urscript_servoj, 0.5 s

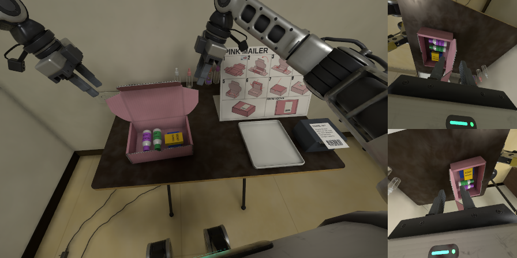R joints 79 27 -61 68 88 -96 -49, 554 -128 237, -1 34 -94, -100 4 2, 36. L joints 91 40 -82 71 105 -85 -62, 556 197 242, 5 -36 -93, 100 -4 7, 36. Torso joints 375. Base. Head -12 50. Camera 115 -16 508, 63 -13 -77, -21 -98 0
servoj([1.3832, 0.4795, -1.0733, 1.1934, 1.5370, -1.6725, -0.8478]) # right
rq_move(172) # right
servoj([1.5820, 0.7020, -1.4361, 1.2355, 1.8245, -1.4765, -1.0904]) # left
rq_move(172) # left
set_torso([0.375])
set_base([0.000, 0.000, 0.0000])
set_head([-0.2096, 0.8721])

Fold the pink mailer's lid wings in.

servoj([1.3826, 0.4794, -1.0730, 1.1926, 1.5375, -1.6724, -0.8487]) # right
servoj([1.5869, 0.6040, -1.4488, 1.0620, 1.8429, -1.5638, -1.1241]) # left
set_base([0.000, 0.000, -0.0002])
